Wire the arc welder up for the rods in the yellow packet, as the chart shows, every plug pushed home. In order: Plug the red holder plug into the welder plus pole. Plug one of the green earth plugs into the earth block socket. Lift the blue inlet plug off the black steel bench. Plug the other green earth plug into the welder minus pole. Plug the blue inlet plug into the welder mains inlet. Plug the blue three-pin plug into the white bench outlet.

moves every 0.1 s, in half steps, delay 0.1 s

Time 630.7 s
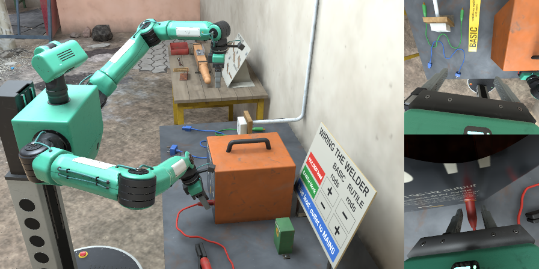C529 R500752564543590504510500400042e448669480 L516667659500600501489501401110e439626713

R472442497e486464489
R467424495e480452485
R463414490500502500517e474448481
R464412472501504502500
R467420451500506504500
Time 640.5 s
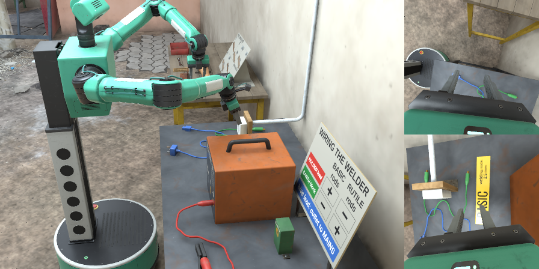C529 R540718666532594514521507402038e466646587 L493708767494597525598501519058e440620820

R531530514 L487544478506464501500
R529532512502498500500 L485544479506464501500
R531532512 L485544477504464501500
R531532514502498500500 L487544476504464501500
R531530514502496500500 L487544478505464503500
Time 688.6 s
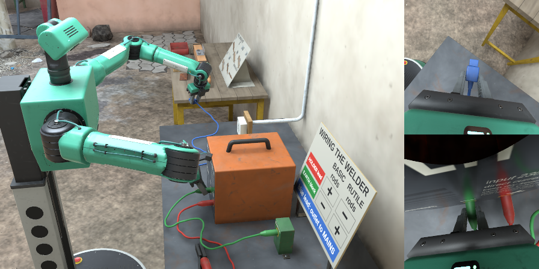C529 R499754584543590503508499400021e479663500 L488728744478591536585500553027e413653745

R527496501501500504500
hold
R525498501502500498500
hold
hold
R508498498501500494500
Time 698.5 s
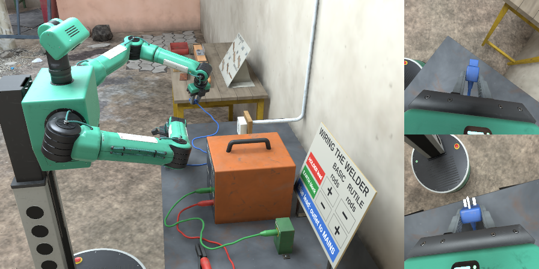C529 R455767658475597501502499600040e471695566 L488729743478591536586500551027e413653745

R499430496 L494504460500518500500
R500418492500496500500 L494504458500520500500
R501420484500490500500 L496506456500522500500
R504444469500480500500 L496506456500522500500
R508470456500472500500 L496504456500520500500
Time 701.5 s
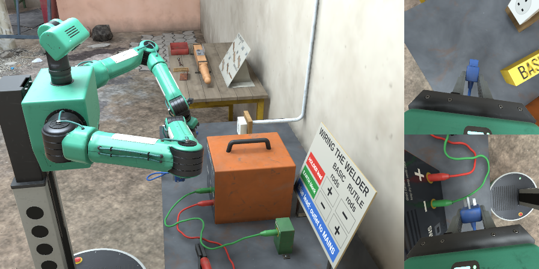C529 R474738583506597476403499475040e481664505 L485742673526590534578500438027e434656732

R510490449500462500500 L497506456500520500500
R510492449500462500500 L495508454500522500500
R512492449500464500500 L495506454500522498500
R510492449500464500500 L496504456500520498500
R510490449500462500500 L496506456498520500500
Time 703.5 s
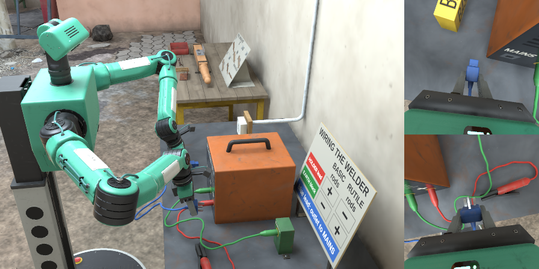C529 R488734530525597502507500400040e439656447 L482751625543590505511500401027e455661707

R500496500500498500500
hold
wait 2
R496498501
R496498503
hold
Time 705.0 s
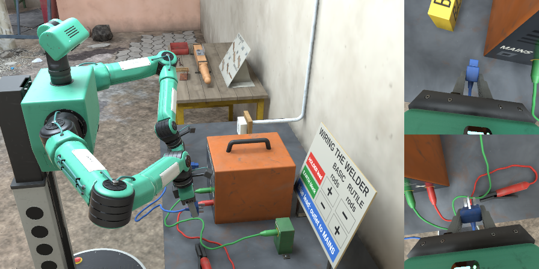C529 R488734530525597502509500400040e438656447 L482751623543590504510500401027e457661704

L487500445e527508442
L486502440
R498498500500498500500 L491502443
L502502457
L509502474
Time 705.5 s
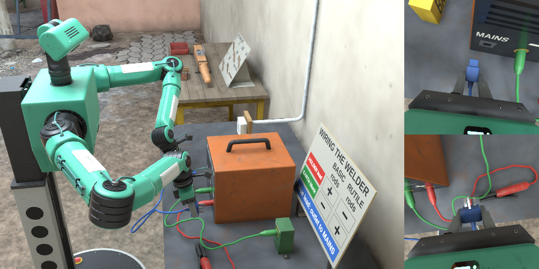C529 R488734530525597502510500401040e438656447 L480752608543590505510500401027e463664690

L511502484
L509502492
L504500497
hold
hold
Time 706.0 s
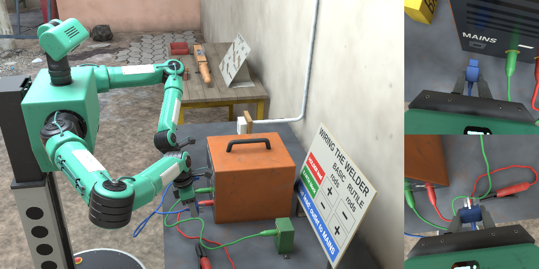C529 R488734530525597502510500401040e438656447 L483753604543590505510500401027e464665687

hold
L521498502502500498500
L540498505501500496500
L535498503
L523498504
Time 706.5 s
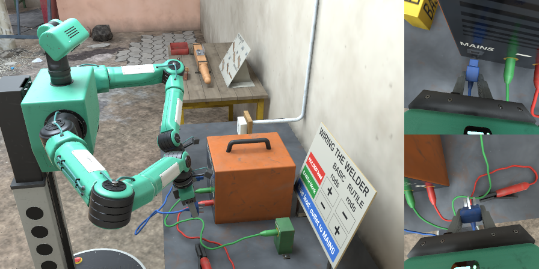C529 R488734530525597502510500401040e438656447 L489753605545589505510501401027e464664687

R496496503 L513500504
L509500502
L509502502
L509504502
L509500502
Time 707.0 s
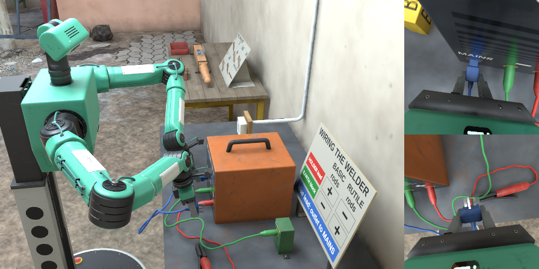C529 R488734530525597502510500401040e438656447 L492753605545589505510501401027e464665687

L511500504
L517498503
L521498504500500498500
L513496502
hold
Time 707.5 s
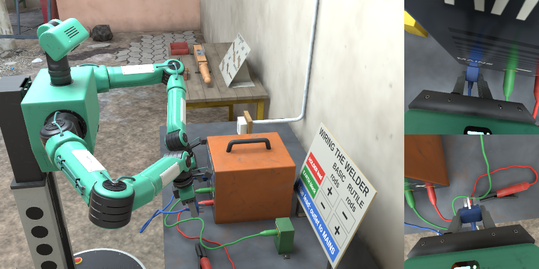C529 R488734530525597502510500401040e438656447 L494754605544590505510501401027e464665687

hold
hold
hold
hold
L509496502
L515498503
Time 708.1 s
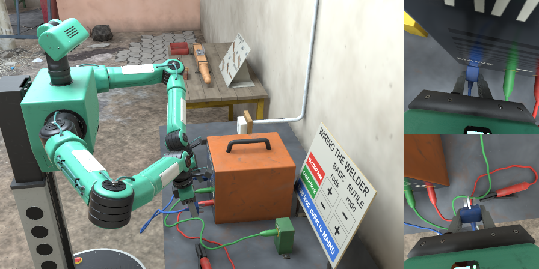C529 R488734530525597502510500401040e438656447 L494754605544590505510501401027e464665687

L521498504501500494500
L525498503500500492500
L531498504
L531496504
L529496504500500500500
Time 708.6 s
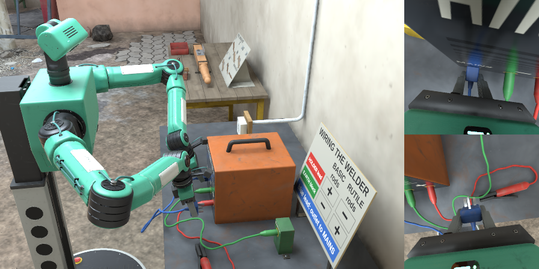C529 R488733530525597502510500401040e438656447 L496754606544590505509501400027e464665687

L529496503498498502500
L529496503
L529496503497498496500
hold
hold
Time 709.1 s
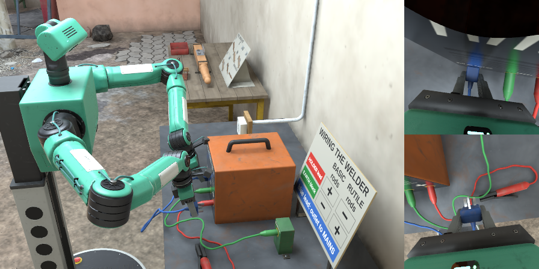C529 R488734530525597502510500401040e438656447 L496754606541591505509501400027e464664687

L511498502498498492500
L496500501500498490500
L492498500
hold
hold
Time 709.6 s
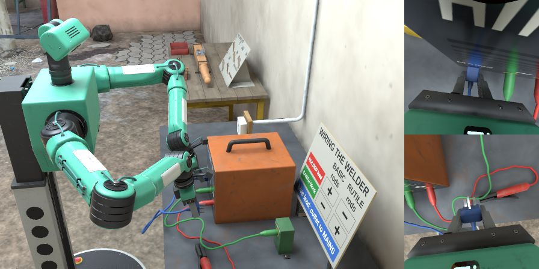C529 R489734530525597502510500401040e438656447 L496754606544589505510500401027e464665688

hold
hold
hold
hold
L496498501
L498498500500500500522
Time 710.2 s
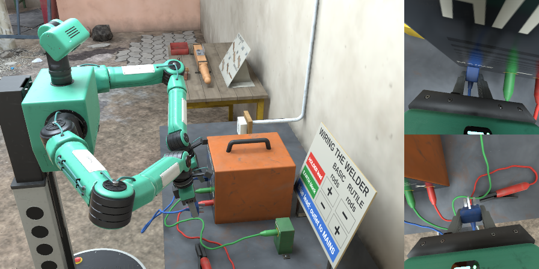C529 R488734530525597502510500401040e438656447 L496754606545589505510500401027e464665688

hold
L498498502
hold
L498496502
R494496509 L494488501
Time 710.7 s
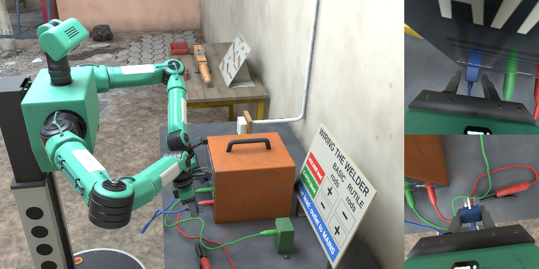C529 R488734530525597502510500401040e438656447 L496754606545589505510501400049e464665688

R490494520 L488478500
R486492533 L478460500
R482492542e535488524 L470440502
R480492545 L466422503
R481490547 L463412509500500500511
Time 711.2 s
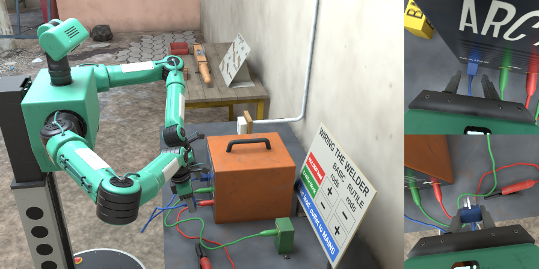C529 R485733537525597502510500401040e445654452 L491743605545589505510500400049e463657690

R479490547 L467416531500500502500
R481490547 L479428557
R481492549500498500500 L487436580499498504500e455454582
R481492549 L491442591499498506500e444458590
R481490547 L494444595499498506500e435464594
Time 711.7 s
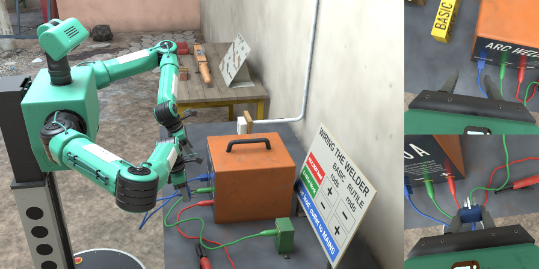C529 R480731550525597503511500401040e456653461 L485723619543590505510500401060e452643708

R478490545 L494446595499498506500e428474591
R478492545 L494444595499500506500e421476587
R481492547 L494442595499500504500
R481490547 L494444593499498504500
R481492547500498500500 L494444595501498506500
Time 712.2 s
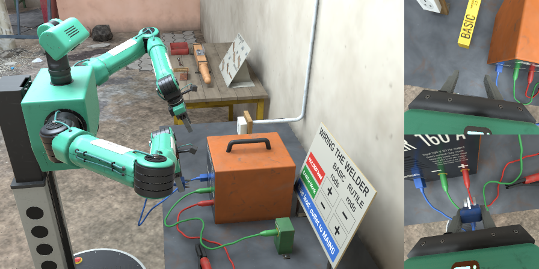C529 R475729563525597503511500401040e465652473 L484707646539592504511500401060e429637732

R480492545 L494444593501498506500
R481492540 L494448585499500504500e422498548
R486494531 L495458568
R490494522 L497470545500498502500
R494496509 L500484520
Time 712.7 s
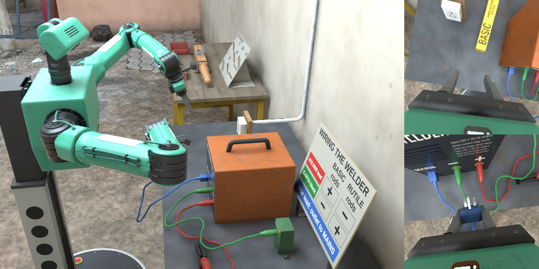C529 R471727574525597503512500401040e472652484 L482694669535594504512500401060e410637744

R498498500 L501494504
hold
hold
L496498499
hold
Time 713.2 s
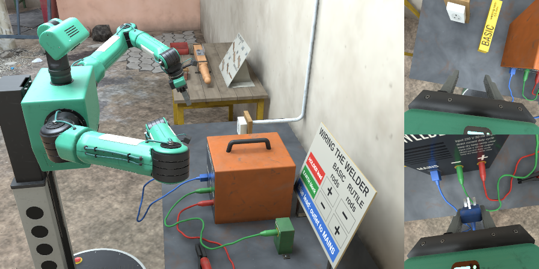C529 R471727574525597503512500401040e472652484 L483693670535594504512500401060e410637744

hold
R500498498 L497498496
hold
hold
hold
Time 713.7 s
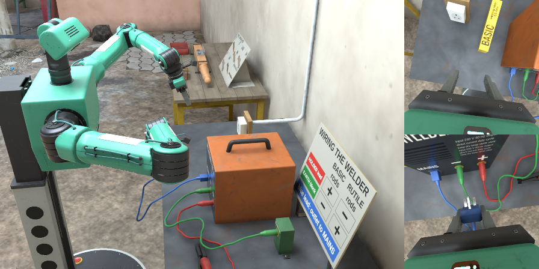C529 R471727574525597503512500401040e472652484 L483693670535594505512500401060e410637744

hold
hold
B501501502
B503505512
B506511527
B509517542
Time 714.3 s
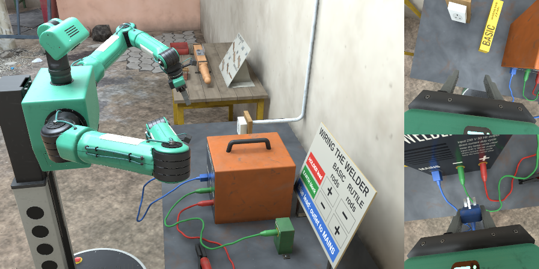C529 R472727580525597504516500401040e477652491 L480693676534594506517501401060e405637748

B512523555
B514527564
B514529567
B514528566
B513526563
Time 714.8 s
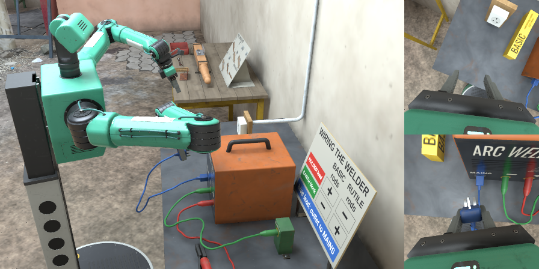C529 R476727620523597509536500407040e502652537 L464694715532594513537500407060e371637770

B511523555
B509518543
B507512529
B503505514
hold
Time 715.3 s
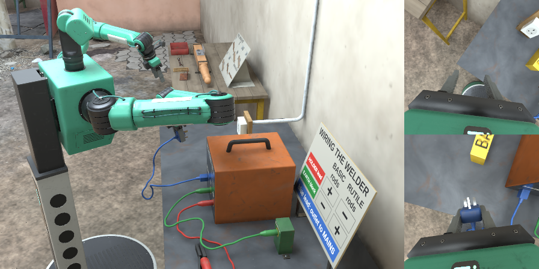C529 R473727649522597512551499414040e511652567 L445693742530594518552500414060e349637779

hold
hold
hold
hold
hold
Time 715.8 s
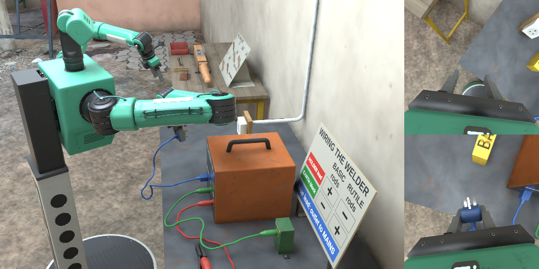C529 R473727649522597513551500414040e511652567 L445693741530594518552500414060e349637778

hold
R499498496
hold
R500498500
R512502509500504500500
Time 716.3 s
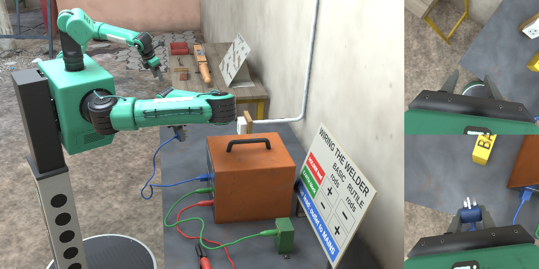C529 R473727648522597513551500414040e511652566 L445693741530594518552500414060e349637778

R530508519500508500500
R554514535500512500500
R575520548500516500500
R584524554502518498500
R585522557502518498500
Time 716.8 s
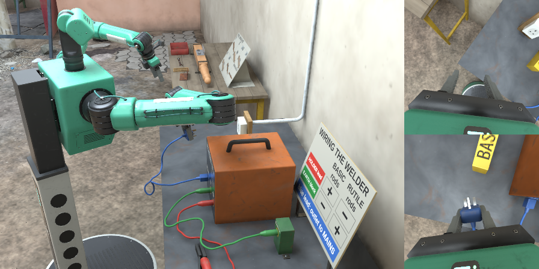C529 R487731658523597510541500409040e512655571 L445693741530594518552500414060e349637778

R587522557500520498500e500510545
R585522557500520498500 Le502500500
R585520557502518498500
R586522555502518498500
R586526555500518498500
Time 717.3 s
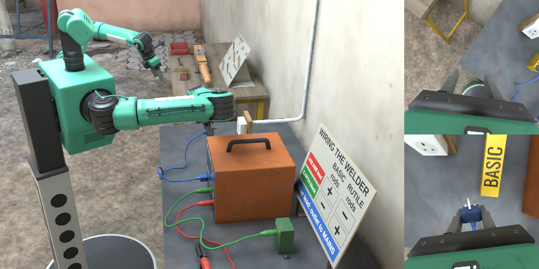C529 R511738674525597506524500403040e511659584 L445693741530594518552500414060e349637778

R582520554500518498500
R566514542502516498500
R545510529502510498500
R522504513
R504500501500502498500
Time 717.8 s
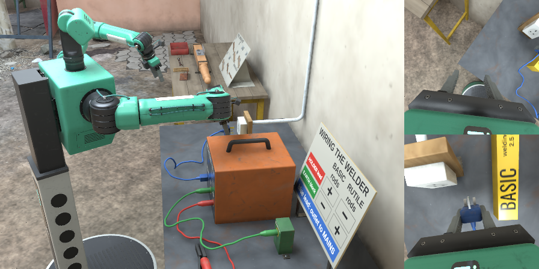C529 R529743686526597503511500401040e509663595 L445693741530594518552500414060e349637778

R498498498
hold
R500498498
R500498498
R496500509
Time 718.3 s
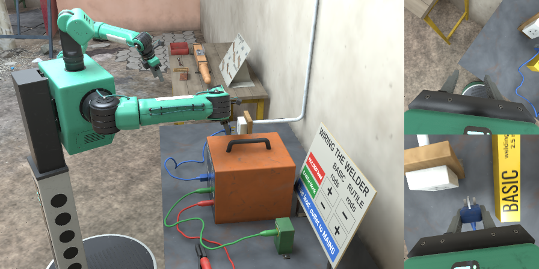C529 R529743686527596503510500401040e509663596 L445693741530594518552500414060e349637778

R493502523
R488506542502500502500
R483512558
R487514558500502500500
R495514548
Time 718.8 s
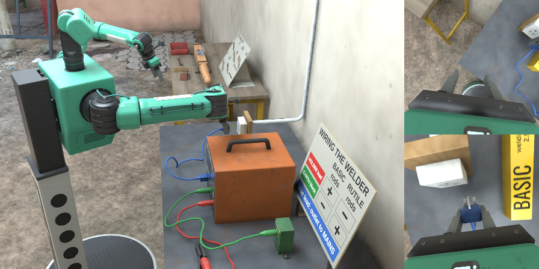C529 R527746697525597502510500400040e505667608 L445693741530594518552500414060e349637778

R503518531
R511522517
R510518509
R507512506
hold
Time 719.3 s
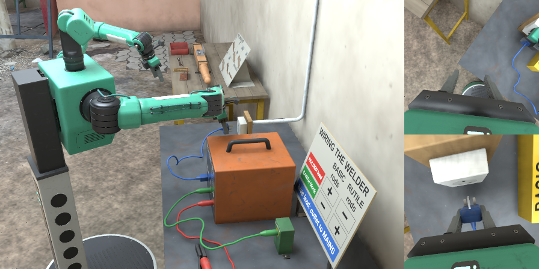C529 R528751704525597502509500400040e502671615 L445693741530594518552500414060e349637778

R500500498
hold
hold
R509488498
R518480500502500498500
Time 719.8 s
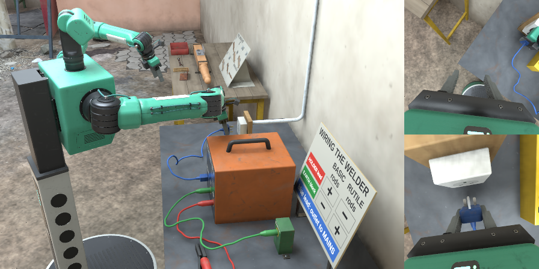C529 R529752705526597502509500400042e502671615 L445693741530594518552500414060e349637778

R520484501
R519494498
R515500499
R509504498
R509506498
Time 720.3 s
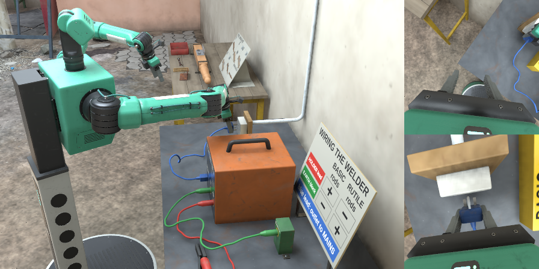C529 R534750705526597503509501400043e502671615 L445693741530594518552500414060e349637778

R511504498
R509500498
R507496497
R511496496
R513496499
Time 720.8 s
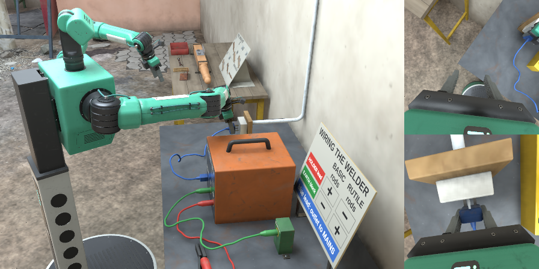C529 R537751706526597503509501400043e501672616 L445693741530594518552500414060e349637778

R509496498
hold
R505496497
hold
R507496497
R511496498
R516496500
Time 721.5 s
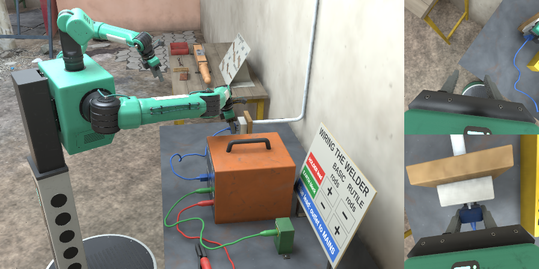C529 R538751706525597503509500400043e501672617 L445693741530594518552500414060e349637778

R522498501501500496500
R529498500501500494500
R531496501
R535496500
R527496500502500500500
